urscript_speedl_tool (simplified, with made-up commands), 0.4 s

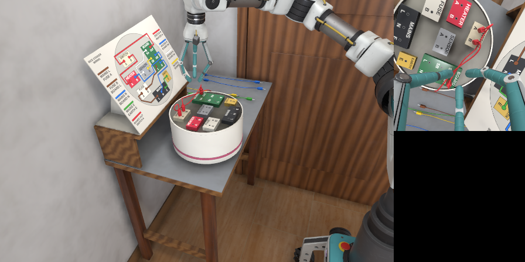R -44 546 1020, -9 100 -3, -87 -7 49, 26, tips 0 -19 199, 17 9 199, -17 10 199. Base. Camera 1553, -4 61 79, 100 7 0

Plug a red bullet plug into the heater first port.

speedl(in_tool([-0.170, -0.047, 0.009, -0.04, 0.50, -1.55]), a=5)
rq_move(180)
set_thumb([0.000, -0.038, 0.000])
set_index([0.031, 0.017, 0.000])
set_middle([-0.032, 0.018, 0.000])
set_base([0.000, 0.000, 0.000])
